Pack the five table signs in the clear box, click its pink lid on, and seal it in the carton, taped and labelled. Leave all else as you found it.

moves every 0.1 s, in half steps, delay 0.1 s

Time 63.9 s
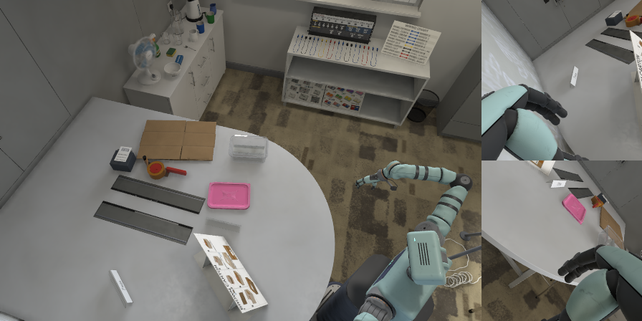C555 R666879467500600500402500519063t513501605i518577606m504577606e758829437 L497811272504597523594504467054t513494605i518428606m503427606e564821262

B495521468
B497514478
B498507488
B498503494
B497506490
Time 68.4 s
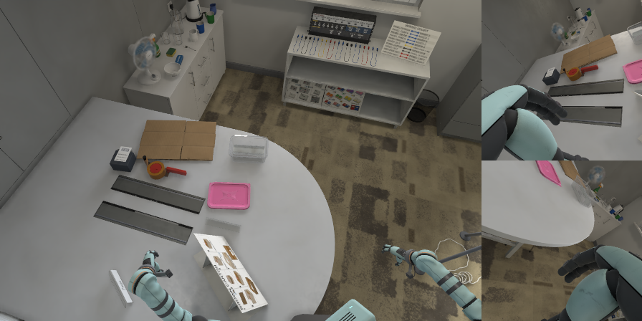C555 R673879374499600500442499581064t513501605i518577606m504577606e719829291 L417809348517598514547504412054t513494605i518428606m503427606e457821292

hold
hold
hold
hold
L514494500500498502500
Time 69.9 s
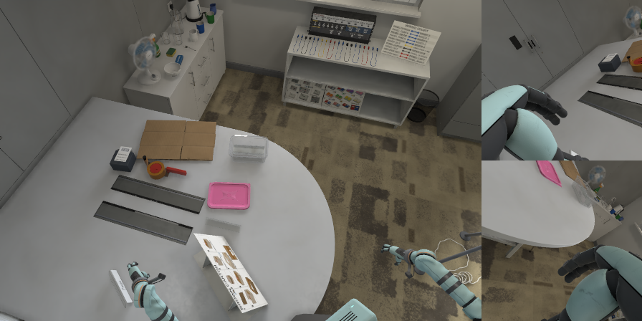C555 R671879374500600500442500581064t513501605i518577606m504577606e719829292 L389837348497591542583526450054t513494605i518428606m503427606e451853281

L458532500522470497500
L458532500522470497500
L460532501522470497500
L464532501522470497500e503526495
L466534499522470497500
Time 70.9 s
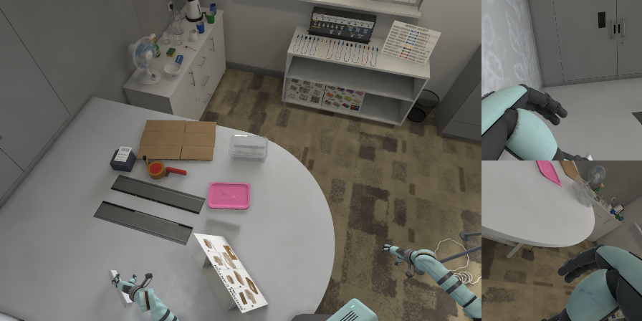C555 R671879374500600500442500581064t513501605i518577606m504577606e719829292 L367861346471570566596525515054t513494605i518428606m503427606e454872280

L474576459517468494500
L476576459517468494500
L477576461517468494500
L479570465515470494500
L487544478509480495500e509518507
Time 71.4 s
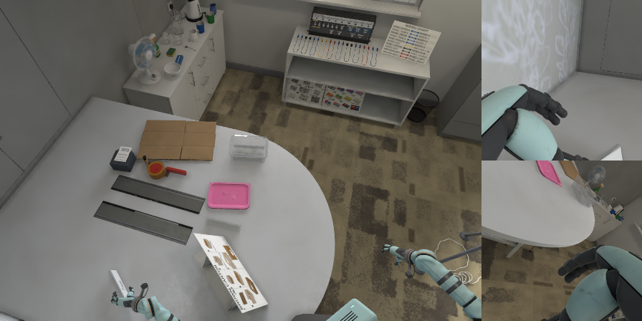C555 R670879374500600500442500581064t513501605i518577606m504577606e719829292 L359883335455561566587513547054t513494605i518428606m503427606e460886282

hold
hold
hold
hold
hold
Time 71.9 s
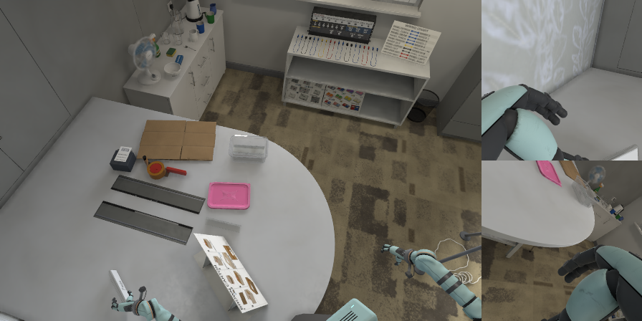C555 R671879374500600500442500581064t513501605i518577606m504577606e719829292 L357887333453560565584510552054t513494605i518428606m503427606e460886282

L502494500
hold
hold
hold
R502502500 L502500500e504514512
R502516500e500524502 L502514500e511540535
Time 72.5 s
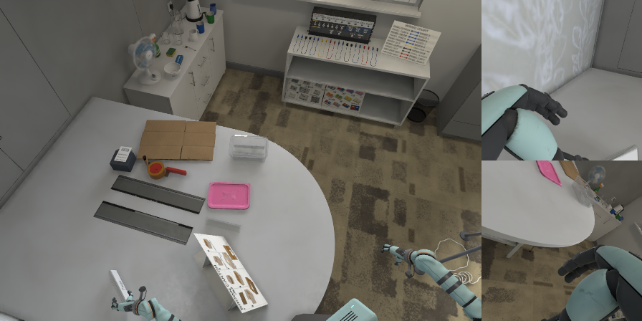C555 R670879374500600500442500581064t513501605i518577606m504577606e719829292 L357886333453560565585510552054t513494605i518428606m503427606e460887283

R502534500e502542502 L502532500e515560548
R502544502e502548502 L502542502e515564552
R502544502e500546502 L502542502e515560550
R502538500e500540500 L500536500e511552549
R502524498e500534498 L502524500e508542547
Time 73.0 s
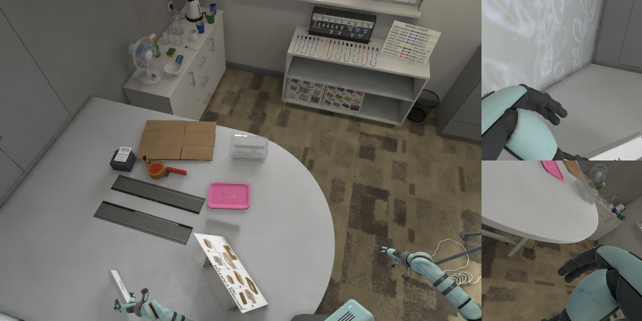C555 R671890375500600500442500581064t513501605i518577606m504577606e719841292 L358898333453560565585510552054t513494605i518428606m503427606e464903297

Re500518498 L502506498e507522539
Le503504522
hold
R501498496 L502498498
hold
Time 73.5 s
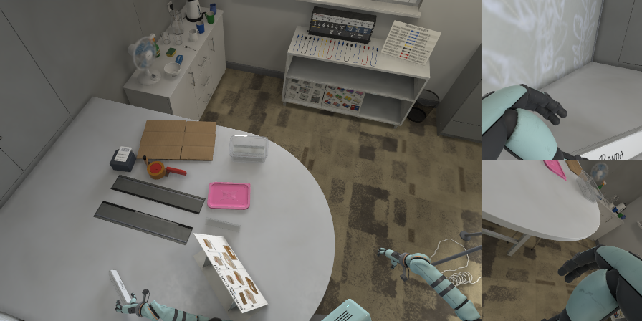C555 R671892374500600500442500581064t513501605i518577606m504577606e719844292 L357900333453560565585510552054t513494605i518428606m503427606e465906302

L500504500
L492524501500498502500
L484542502t500497500i500502500m500503500
L482546502500498500500i499500500m500501500
L484546502t500491500i500504500m500503499
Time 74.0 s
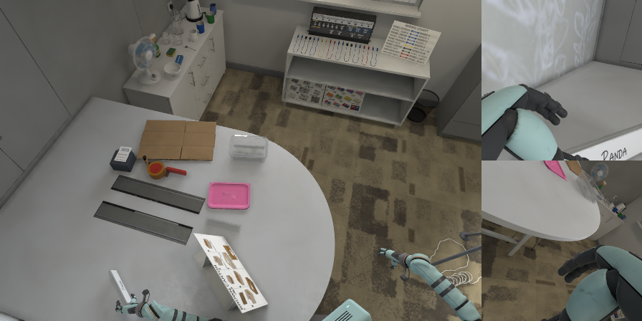C555 R671892374500600500442500581064t513501605i518577606m504577606e719843292 L355905334452559564584511553053t513493605i518428606m503428606e465906302

L490542501500498500500t500499500i500500499m500501500
L494538501t500494499i500504499m500503499
L496536501t500503500i500500499m500501500
L496532501i500500501m500499500
L498516498m500499500
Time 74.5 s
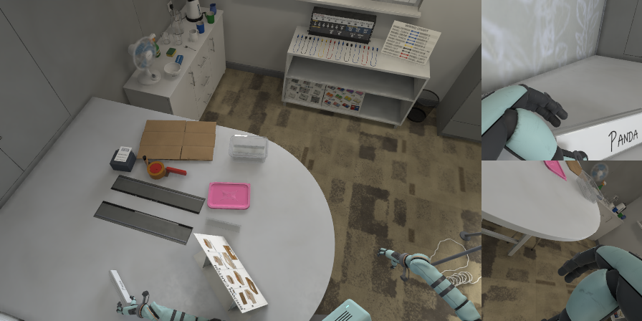C555 R670892374500600500442500581064t513501605i518577606m504577606e719843292 L352919335451560564583511554044t513488605i518431605m503431605e464905301

L502502498
hold
Lt500497499i500502499m500503500
Lt500495499i500504499m500505500
Lt500495500i500504500m500505500
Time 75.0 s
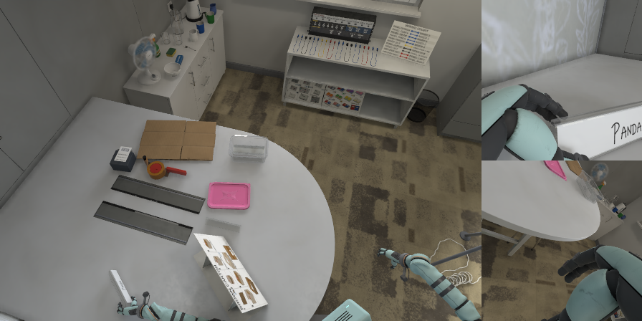C555 R670892374500600500442500581064t513501605i518577606m504577606e719843292 L352920335451560564583511554045t513489604i518432605m503432605e464905301

Lt500496500i500505500m500505500
Lt500496500i500505500m500505500
Lt500496500i500505500m500505500
Li500505500m500505500
Lt500497500i500505500m500505500
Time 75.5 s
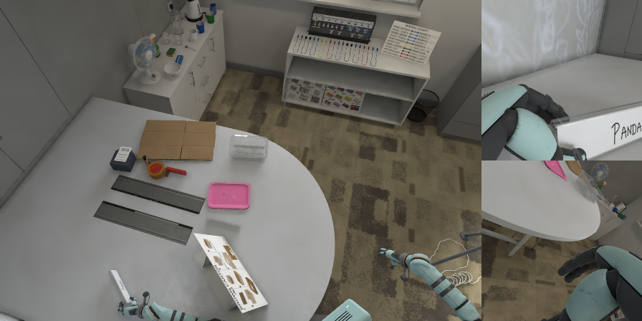C555 R670892374500600500442500581064t513501605i518577606m504577606e719843292 L352920335451560564583511554032t513483604i518438605m503439605e464905301

Lt500496500i500505500m500501500
Lt500501500i500505500m500499500
Li500505500
Lt500496499i500502499m500503499
Lt500488498i500505498m500505499
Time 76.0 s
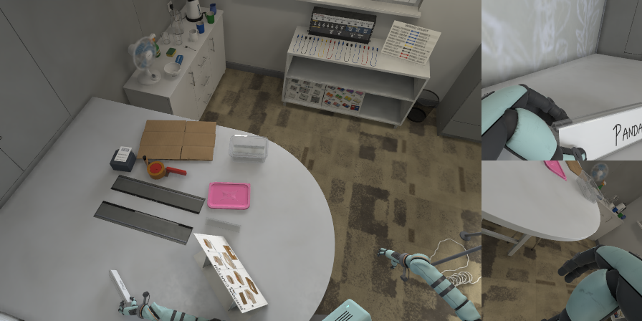C555 R670892374500600500442500581064t513501605i518577606m504577606e719843292 L352920335451560564583511554027t513483604i518445605m503442605e464905301

Lt501481496i500508497m500506498
Li500509497
L502494500i499510497m500506498
L504492499500504500500
L512492500500512502500
L520494501502518502500
L524496501502524500500
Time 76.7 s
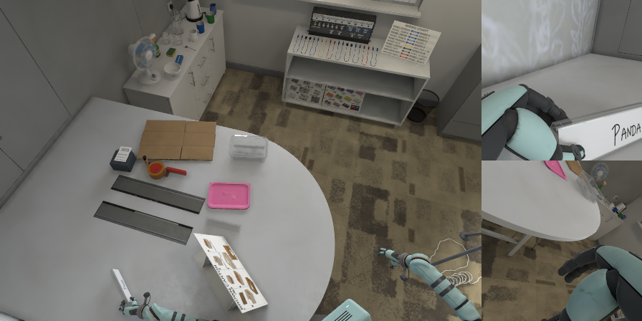C555 R670892374500600500442500581064t513501605i518577606m504577606e719843292 L354920335456559567587511548024t513480604i517445605m503442605e465907298

L526496500500526500500
L526494500500526500500
L525494503500528500500
L525496503500528500500
L527496502500526500500
